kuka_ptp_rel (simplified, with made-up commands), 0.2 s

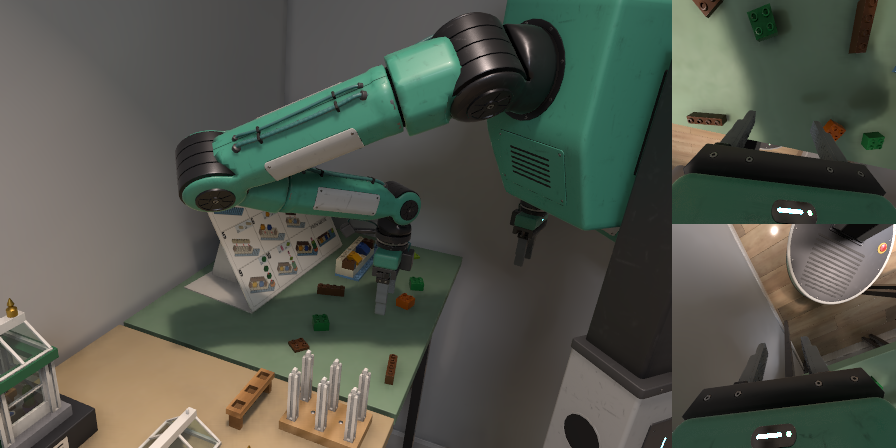R joints -5 22 -25 126 20 -111 5, 350 -196 83, -1 0 -100, -51 86 0, 50. L joints 41 57 -94 134 38 -77 -46, 279 221 73, 0 -1 -100, 78 -63 0, 82. Torso joints 792. Base. Camera -521 694 608, 85 -37 -38, -37 -93 7

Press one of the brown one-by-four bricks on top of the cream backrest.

L: PTP_REL {A1 -5.86, A2 5.57, A3 -2.87, A4 4.82, A5 -8.60, A6 2.47, A7 3.98}
